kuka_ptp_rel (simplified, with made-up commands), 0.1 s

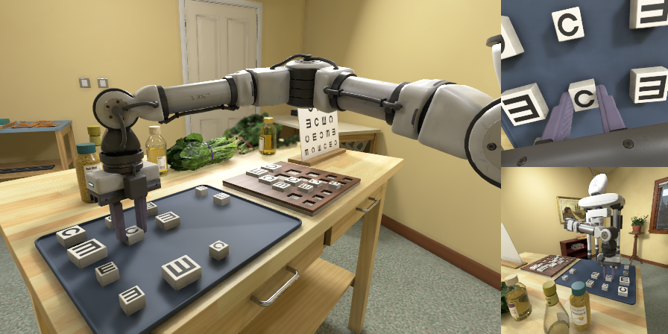R joints 19 100 -98 89 -80 82 66, 750 235 25, 0 0 -100, 5 -100 0, 30. Torso joints 654. Base. Camera 284 430 288, 63 -72 -29, -75 -66 1

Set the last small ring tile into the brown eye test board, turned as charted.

PTP_REL {A1 -0.08, A2 0.34, A3 0.34, A4 -0.26, A5 0.37, A6 0.38, A7 -0.16}
GRIP(0.2)
